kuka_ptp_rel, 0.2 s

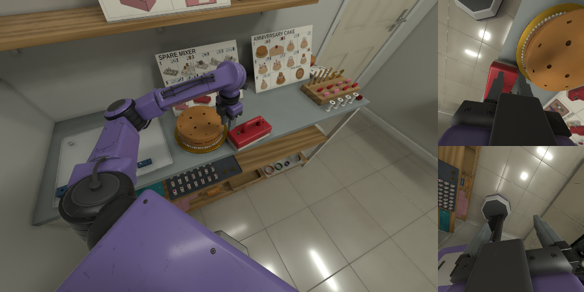R joints 162 74 57 118 8 -152 110, 341 -319 375, 0 0 -100, 0 -100 0, 94. L joints 70 51 117 103 -52 -130 -105, 506 232 150, 1 0 -100, 35 94 0, 33. Torso joints 779. Base. Head 31 55. Camera 112 37 624, 49 29 -82, 52 -86 0

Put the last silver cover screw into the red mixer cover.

R: PTP_REL {A1 0.07, A2 0.09, A3 -0.06, A4 0.01, A5 0.05, A6 -0.11, A7 0.04}
L: PTP_REL {A1 -0.91, A2 10.15, A3 -0.01, A4 8.11, A5 0.70, A6 3.97, A7 4.82}
